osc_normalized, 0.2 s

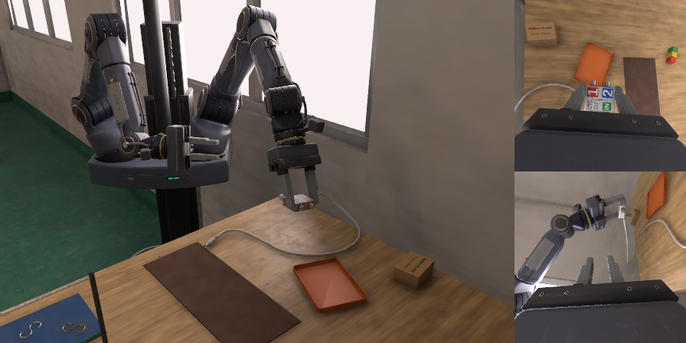R 433 223 212, 29 96 4, 22 -3 -97, 26. L 620 431 165, 50 17 -85, 53 -83 15, 54. Camera 1494 346 632, -91 -1 -41, -1 100 -2

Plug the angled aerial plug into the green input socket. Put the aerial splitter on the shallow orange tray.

[0.000, 0.000, 0.000, 0.000, 0.000, 0.000, 0.53, 0.212, 0.126, -0.105, 0.035, 0.085, 0.139, 0.19]
